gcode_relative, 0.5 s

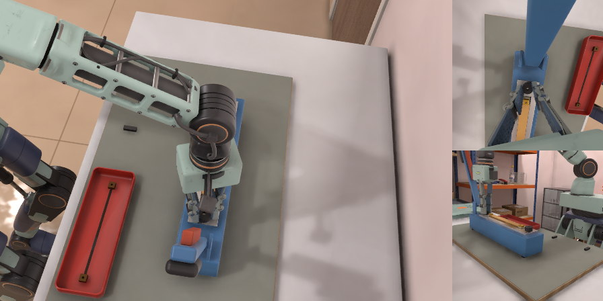R 593 -129 126, 0 0 -100, -92 -38 1, 23. Base. Camera 635 -595 988, -2 58 -82, 99 14 7

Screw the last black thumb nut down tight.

G91 G1 X0.0 Y0.0 Z0.0 A0.1 B0.0 C-56.6 S13.4
